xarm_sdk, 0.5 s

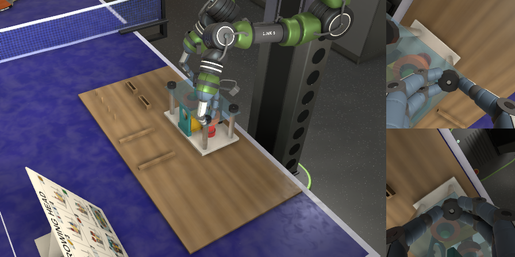R 316 3 146, 0 0 -100, -87 49 0, 19, tips 0 -19 144, 12 17 146, -12 18 146. L 415 204 145, 0 0 -100, 82 58 0, 19, tips 0 18 144, 12 -19 145, -12 -18 146. Base. Camera 948 938 901, -42 -62 -66, -84 54 2
right.set_servo_cartesian([316.5, 3.0, 145.6, 179.8, -0.2, -119.5])
right.set_gripper_position(128)
right.move_thumb(0.0, -18.5, 143.8)
right.move_index(11.5, 17.4, 145.8)
right.move_middle(-11.5, 17.9, 145.9)
left.set_servo_cartesian([415.3, 203.5, 144.8, -179.9, 0.2, 125.4])
left.set_gripper_position(128)
left.move_thumb(0.0, 17.8, 143.6)
left.move_index(11.5, -18.8, 145.5)
left.move_middle(-11.5, -17.8, 145.7)
base.move(0.0, 0.0, 0.0)

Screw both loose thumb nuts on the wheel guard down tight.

right.set_servo_cartesian([316.4, 3.2, 147.9, 180.0, -0.1, -120.2])
right.set_gripper_position(28)
right.move_thumb(0.0, 10.9, 128.1)
right.move_index(11.5, -5.5, 135.8)
right.move_middle(-11.5, -7.2, 134.9)
left.set_servo_cartesian([414.4, 203.2, 146.1, -180.1, 0.3, 114.8])
left.set_gripper_position(30)
left.move_thumb(0.0, -10.5, 127.4)
left.move_index(11.5, 5.3, 135.4)
left.move_middle(-11.5, 7.6, 134.8)
